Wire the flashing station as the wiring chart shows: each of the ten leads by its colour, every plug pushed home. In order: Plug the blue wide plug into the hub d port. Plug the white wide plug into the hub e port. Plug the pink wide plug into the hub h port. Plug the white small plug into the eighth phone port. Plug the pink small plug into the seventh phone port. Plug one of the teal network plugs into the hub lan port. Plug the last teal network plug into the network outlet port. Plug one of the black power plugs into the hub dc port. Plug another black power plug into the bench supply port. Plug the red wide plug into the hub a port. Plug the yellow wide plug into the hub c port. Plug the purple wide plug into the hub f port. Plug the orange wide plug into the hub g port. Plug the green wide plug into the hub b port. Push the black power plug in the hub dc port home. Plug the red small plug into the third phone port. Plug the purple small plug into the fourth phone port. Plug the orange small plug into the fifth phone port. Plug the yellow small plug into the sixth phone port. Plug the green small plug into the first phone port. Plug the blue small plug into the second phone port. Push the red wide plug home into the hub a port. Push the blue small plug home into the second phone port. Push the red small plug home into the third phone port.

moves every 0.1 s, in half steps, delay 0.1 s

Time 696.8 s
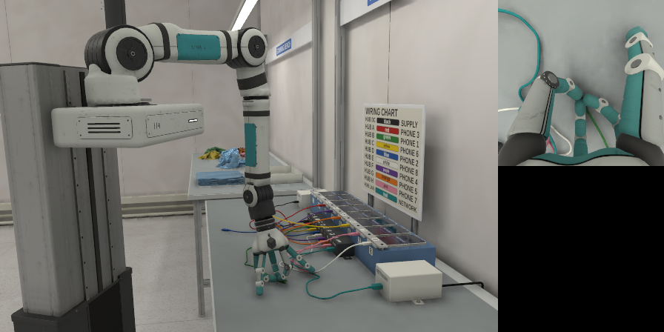C509 R519627531521595475439533572005t500489630i596469642m507509631r493507628l399467639e499467539

R500488496r500502503
R502478498500502500500t500501500
R504468500500506500500m499499500
R510454499498512498500t500498503i520494486m500501502r500501502l488496490
R516440498496516496500t500498502m501501501r500502501
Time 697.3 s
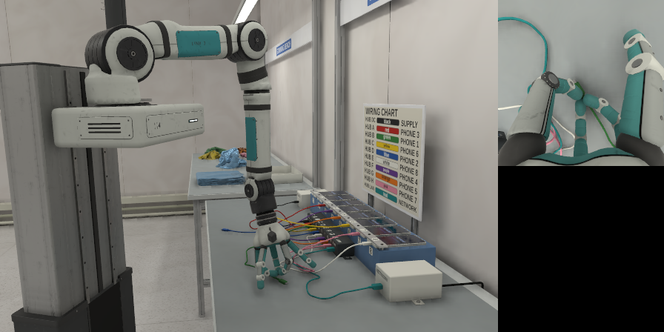C509 R521622531520594474442533574006t500490630i593470643m507509631r492509631l399467639e499463539

R518432498496518498500t500500501i514495490m499499500r501499500l491497492
R518432498496520498500t500501501i506498495m499499501r501500501l496498496
R516442498496516498500t500501500m499500500r501500500
R512456499498512498500t500502498i498501502m498498498r502498498l503501502
R506474499498508498500t500499500i501500499m499500500r501499500l499500499
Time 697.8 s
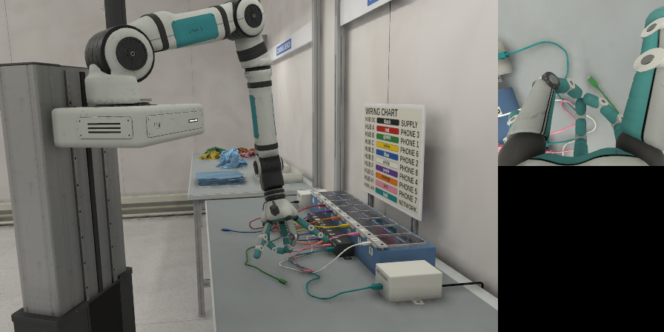C509 R526605531518593468455537581007t500489632i612464630m507509633r493510632l388463630e497448536

Rt500500501
hold
hold
hold
hold
R492518499502494502500t500496500m501502500r499502500
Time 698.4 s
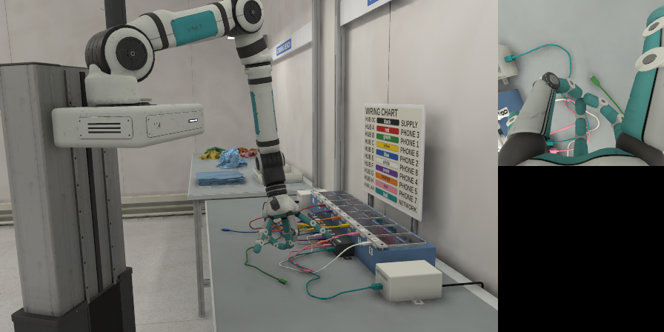C509 R526603531517593467457537582006t500490633i613464629m507509633r493509633l387463629e497446535

R484538500504486502500t500493500m503505500r497505500
R480556500504480502500t500490500m505508500r495508500
R476566498506478503500t500491500m506508500r495508500
R480562498504484504500
R488552499502490502500
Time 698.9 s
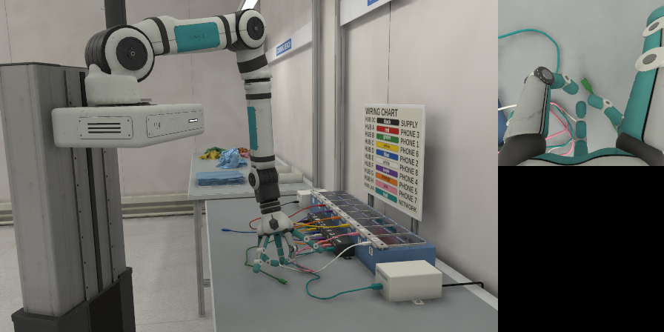C509 R522617531519594473444533576025t500479633i613464629m512516633r488517633l387463629e498455537

R494538499
R496526498
R498520498
R498518498
R498512498
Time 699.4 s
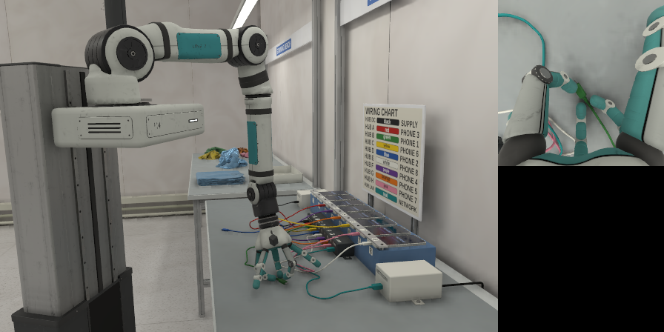C509 R521627531520595474442533574029t500477633i613464629m514518633r487518633l387463629e499465539

Rm500501500
Rr499502501
R498504496500500498500
Rm499503501
Rr499503502
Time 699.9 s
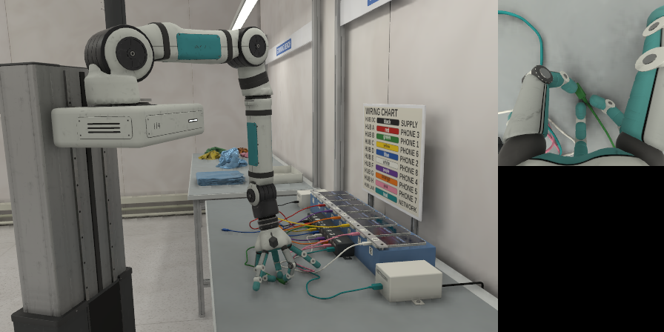C509 R521627531520595475442532575028t500477633i613464629m514517632r487517632l387463629e500466539

Rt500502499m499501501r500501501
Rt500506500m497498501r503497501
R498504498t500509500m495495501r505494501
Rt500510500m493492500r507492500
Rt500501499i499500501m497499499r502499499l501500501
R500502496t500503498i495501504m496497498r503497498l506502505
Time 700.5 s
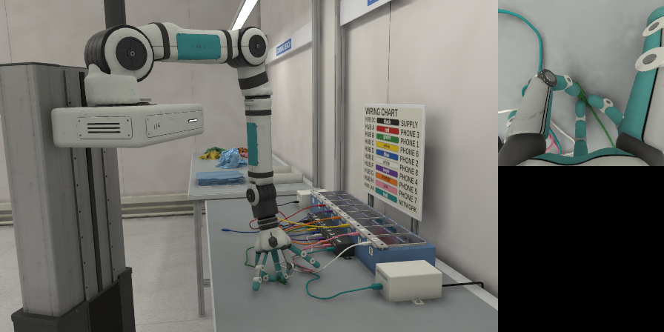C509 R521627532520595475442532575016t500486633i613464629m511513633r490513633l387463629e499466539

Rt500502498i494502505
Ri494502505l506502505
Ri494502505l506502505
R500502496i494502505l506502505
R500504496t500501500i494502504l506502504
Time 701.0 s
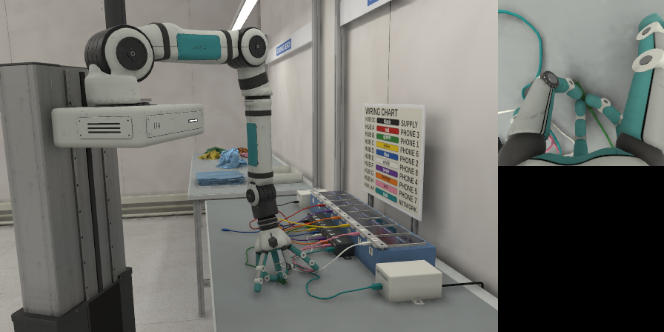C509 R521627532520595475442532575010t500489630i606465634m510511632r491511632l394465635e499467539

Ri494502504l506502504
R500504496i494502504m497499499l506502504
Ri494502504r502499499l507502504
Ri494502503
hold
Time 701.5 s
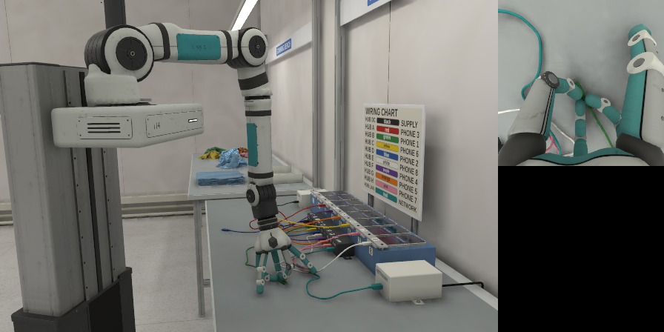C509 R521627532520595475442532575010t500490630i597468641m510511632r491510632l403468641e499467539

Ri498501501
Rm497499499
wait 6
R500502496
R500496496
R500488496
R502478496498502498500
R504468498498506498500
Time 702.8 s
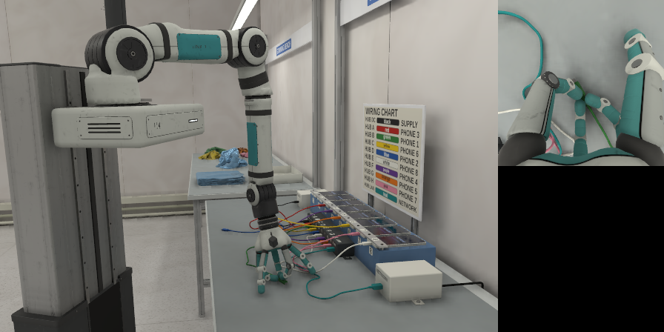C509 R521626531520595475442532575009t500490630i594470643m509510632r491510632l406469643e499466539

R508454497498510498500
R512440497498512498500
R512432497496514498500
R514432497496516498500
R512442497496514498500
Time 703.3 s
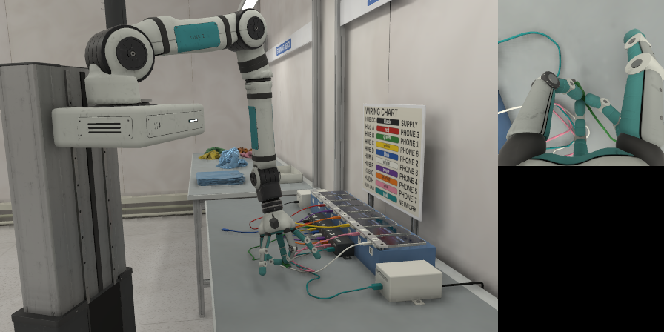C509 R524611531519593470451535580009t500490630i594470643m509510632r491510632l406469643e498451536

R508456497496510498500
R504474498498506498500
hold
hold
hold
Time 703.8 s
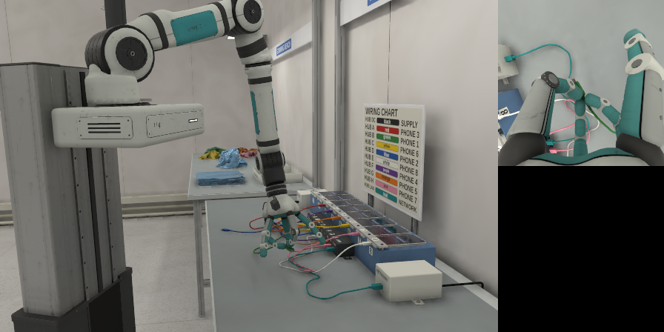C509 R526603531517593467457537582009t500490630i594470643m509510632r491510632l406469643e497446535

hold
R502492502500512500500
R508484503500526500500
R515478507500538500500
R517474506500546500500
R517472508500550500500
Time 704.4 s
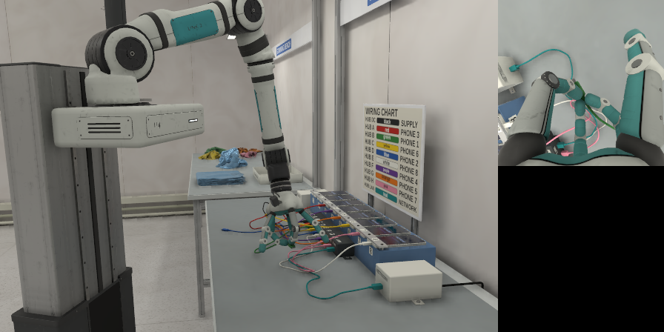C509 R528600532511593464473538588009t500490630i594470643m509510632r491510632l406469643e497445534

R519470510500552500500
R519470510500552500500m497499499
R519470508500552500500
R519470508500552500500t500501500r503499498
R519470508502552500500
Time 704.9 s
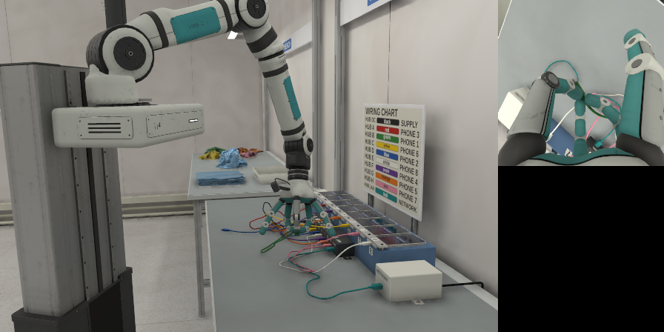C509 R534593534493593463518538591009t500490630i594470643m509510632r491510632l406469643e500444529

R519470506502552500500
R519472506500550500500m497498498r503498498
R515478507500540500500
R508484503500528502500
R502490500500516500500
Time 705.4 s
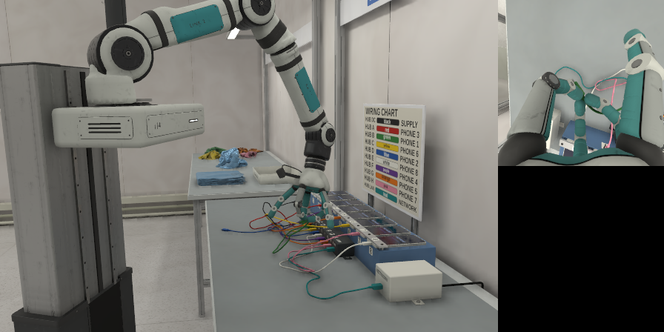C509 R539586537477593471558537573008t500491630i594470643m509510632r491510632l406469643e503443524

hold
R498496500500500500500
hold
R498498498
hold
